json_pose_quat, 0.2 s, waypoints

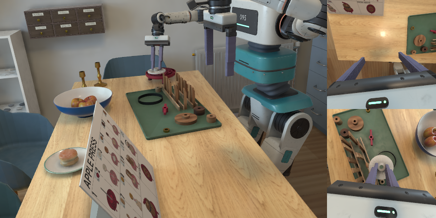R 434 -380 177, 21 34 -92, 85 -53 0, 27. L 420 319 356, 0 0 -100, 0 -100 0, 128. Base. Camera 863 1198 640, -25 -88 -40, -95 30 -6
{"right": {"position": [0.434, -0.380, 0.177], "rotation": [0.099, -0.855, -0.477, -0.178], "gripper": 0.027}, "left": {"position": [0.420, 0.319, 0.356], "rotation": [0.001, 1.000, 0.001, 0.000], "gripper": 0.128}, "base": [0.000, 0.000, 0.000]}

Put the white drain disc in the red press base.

{"right": {"position": [0.413, -0.440, 0.189], "rotation": [0.092, -0.866, -0.459, -0.175], "gripper": 0.000}, "left": {"position": [0.420, 0.320, 0.356], "rotation": [0.000, 1.000, 0.001, 0.000]}}
